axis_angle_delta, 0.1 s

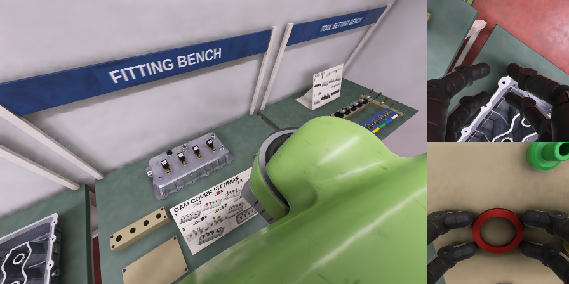R 116 -708 -2, 0 0 -100, 13 99 0, 46, tips 19 -31 131, 18 31 131, -18 31 131, -18 -31 131. L 151 490 167, 0 0 -100, -41 91 0, 16, tips 18 16 147, 18 -16 147, -18 -16 147, -18 17 147. Base. Head -38 52. Camera 90 -48 814, 49 -38 -78, -61 -79 0

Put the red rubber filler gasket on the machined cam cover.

right position: 0.0 0.0 -0.1; rotation: -0.64 0.73 0.25 0.1; gripper: 4.1; thumb: 0.0 0.2 0.0; index: 0.0 -0.4 0.0; middle: 0.0 -0.4 0.0; ring: 0.0 0.4 0.0
left position: 0.0 -0.1 0.0; gripper: 1.7; thumb: 0.0 0.0 0.0; index: 0.0 0.0 0.0; middle: 0.0 0.0 0.0; ring: 0.0 0.0 0.0
base: 0.0 0.0 0.0
